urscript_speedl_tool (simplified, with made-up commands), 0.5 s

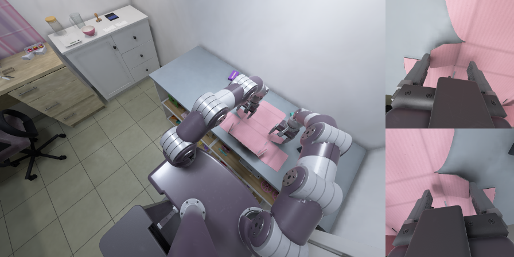R 532 745 314, 3 100 -5, 70 -6 -71, 82. L 349 744 493, -4 100 4, 71 5 -71, 82. Base. Camera 790, 0 89 45, 100 0 0

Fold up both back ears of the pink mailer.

right: speedl(in_tool([0.002, 0.045, 0.044, 0.35, 0.00, 0.00]), a=5)
right: rq_move(37)
left: speedl(in_tool([0.003, -0.046, 0.042, -0.35, 0.00, 0.00]), a=5)
left: rq_move(37)
set_base([0.000, 0.000, 0.000])
